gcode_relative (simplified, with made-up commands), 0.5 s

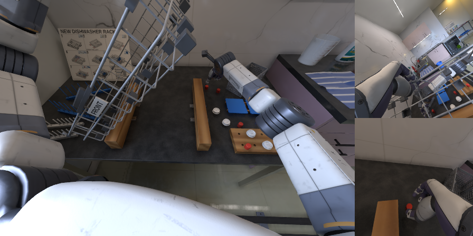R 797 20 63, 9 32 -94, 97 -26 0, 24, tips 15 20 124, 15 74 126, 6 43 74, -10 40 66, -22 39 59. L 527 189 478, 16 -59 -79, -20 77 -61, 0, tips 15 -43 123, 23 -48 125, 6 -45 122, -10 -43 56, -22 -42 51. Base. Camera 123 22 512, 59 17 -79, 28 -96 0

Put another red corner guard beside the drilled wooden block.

T1 G91 G1 X-0.9 Y-1.3 Z-38.0 A0.5 B-0.3 C0.0 S23.9
